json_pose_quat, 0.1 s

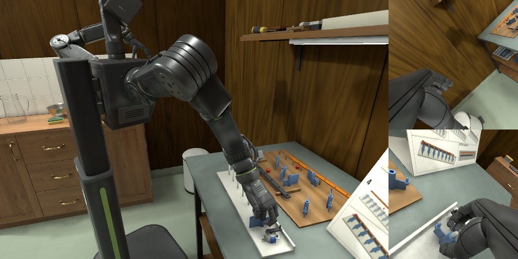R 223 -566 848, 15 8 -99, -11 -99 -9, 27, tips 12 19 105, 19 59 106, 5 59 105, -8 34 55, -18 34 49. L 291 359 1231, 0 0 -100, -90 43 0, 81, tips 13 10 103, 18 -89 104, 3 -90 105, -11 -90 102, -24 -88 86. Camera -208 -868 1310, 52 77 -36, 82 -58 -4
{"right": {"position": [0.223, -0.566, 0.848], "rotation": [0.043, -0.995, 0.057, -0.075], "gripper": 0.027, "thumb": [0.012, 0.019, 0.105], "index": [0.019, 0.059, 0.106], "middle": [0.005, 0.059, 0.105], "ring": [-0.008, 0.034, 0.055], "little": [-0.018, 0.034, 0.049]}, "left": {"position": [0.291, 0.359, 1.231], "rotation": [0.002, 0.535, -0.845, 0.001], "gripper": 0.081, "thumb": [0.013, 0.010, 0.103], "index": [0.018, -0.089, 0.104], "middle": [0.003, -0.090, 0.105], "ring": [-0.011, -0.090, 0.102], "little": [-0.024, -0.088, 0.086]}}

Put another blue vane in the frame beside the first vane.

{"right": {"position": [0.223, -0.566, 0.853], "thumb": [0.013, 0.019, 0.105]}, "left": {"rotation": [0.003, 0.535, -0.845, 0.001]}}
